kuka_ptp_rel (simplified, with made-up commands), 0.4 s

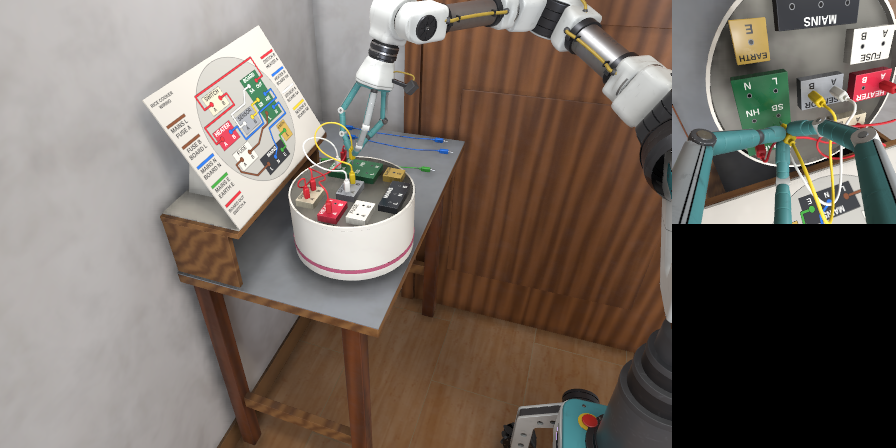R joints 127 54 -101 106 105 -75 2, 684 -212 957, 25 26 -94, 61 71 35, 4, tips 0 -4 197, 10 4 198, -10 4 198. Torso joints 198. Base. Camera 351 764 1553, 29 -73 -61, -94 -32 -7

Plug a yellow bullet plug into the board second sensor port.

PTP_REL {A1 -0.27, A2 0.44, A3 -0.16, A4 1.02, A5 -0.99, A6 0.83, A7 0.54}
GRIP(0.0)
SET_index({index_x 0.0, index_y 1.0, index_z -1.0})
